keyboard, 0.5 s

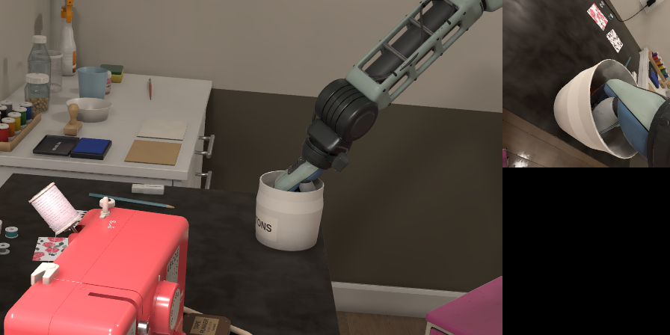R 127 542 1348, 25 97 9, -97 24 10, 12, tips 14 22 104, 13 56 106, 5 38 53, -9 36 47, -18 35 43. Camera 578, 3 32 95, 100 -8 0

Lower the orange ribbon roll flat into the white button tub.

> f14 x12
